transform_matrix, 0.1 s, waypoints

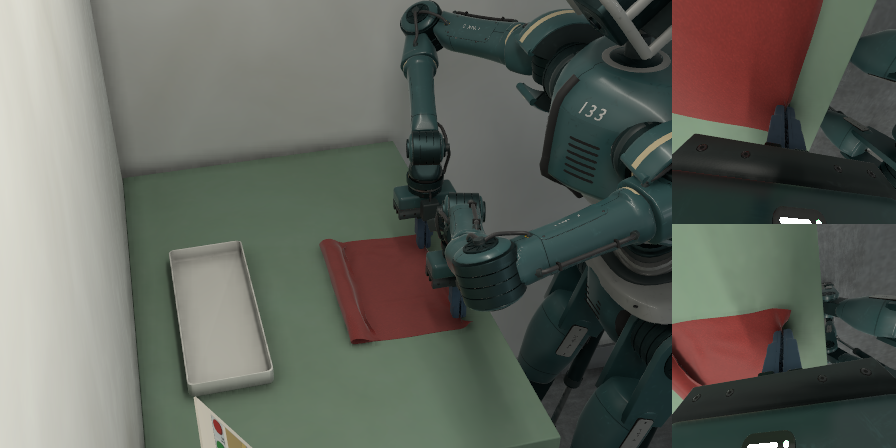R 290 -224 13, -1 -1 -100, -100 -1 1, 2. L 290 -8 13, 0 -1 -100, -100 1 0, 2. Base. Camera 743 1243 1099, -16 -81 -56, -98 21 -3
right matrix: 0.006 -1.000 -0.005 0.290 -1.000 -0.005 -0.007 -0.224 0.007 0.005 -1.000 0.013; gripper: 0.002
left matrix: -0.006 -1.000 -0.005 0.290 -1.000 0.006 -0.007 -0.008 0.007 0.005 -1.000 0.013; gripper: 0.002
base: 0.000 0.000 0.000

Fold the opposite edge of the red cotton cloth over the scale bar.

right matrix: 0.005 -1.000 -0.001 0.306 -1.000 -0.005 -0.007 -0.224 0.007 0.001 -1.000 0.053; gripper: 0.003
left matrix: -0.002 -1.000 -0.008 0.305 -1.000 0.002 -0.009 -0.007 0.009 0.008 -1.000 0.051
base: 0.000 -0.001 0.000
